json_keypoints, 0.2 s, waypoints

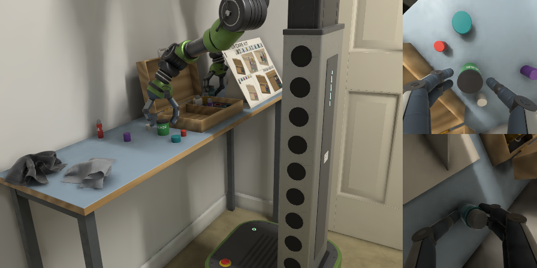R 476 -328 34, 5 54 -84, 43 75 50, 30, tips 0 -25 145, 12 24 146, -12 21 146. L 354 209 50, 0 1 -100, 62 78 0, 60, tips 0 39 145, 12 -37 146, -12 -38 147. Base. Camera -477 1200 443, 53 -78 -33, -84 -54 -4
{"right": {"points": [469.7, -392.6, 135.6, 464.7, -347.0, 21.9, 486.5, -309.5, 47.1], "thumb": [0.0, -24.9, 145.2], "index": [11.5, 23.7, 146.1], "middle": [-11.5, 21.1, 146.1]}, "left": {"points": [353.9, 208.7, 170.0, 378.5, 240.5, 50.1, 329.2, 178.1, 49.8], "thumb": [0.0, 39.0, 145.2], "index": [11.5, -37.4, 146.3], "middle": [-11.5, -38.0, 146.8]}, "base": [0.0, 0.0, 0.000]}

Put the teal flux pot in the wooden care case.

{"right": {"points": [469.5, -392.4, 135.6, 463.8, -348.4, 20.9, 487.5, -308.1, 47.9], "thumb": [0.0, -27.3, 145.2], "index": [11.5, 26.0, 146.3], "middle": [-11.5, 23.5, 146.2]}, "left": {"points": [354.1, 209.3, 171.0, 374.4, 235.7, 51.1, 333.6, 184.0, 50.9], "thumb": [0.0, 31.2, 145.3], "index": [11.5, -30.0, 146.4], "middle": [-11.5, -30.5, 146.8]}, "base": [0.2, 0.2, 0.000]}
